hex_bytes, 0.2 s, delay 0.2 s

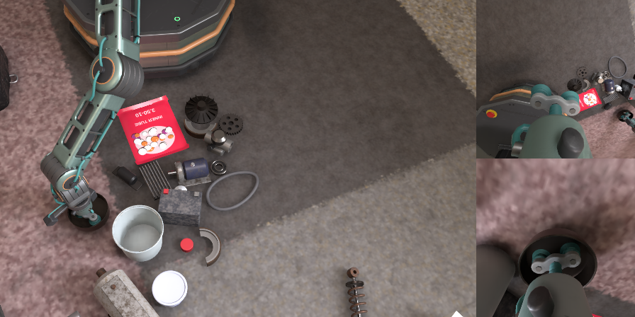R -330 1293 521, 2 100 -1, -89 3 46, 0. L 181 906 1042, 0 100 0, -36 0 -93, 40. Camera 1329, 6 87 49, 100 -7 0

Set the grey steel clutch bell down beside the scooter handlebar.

8087FF86C800800800FFF800800800800800800000
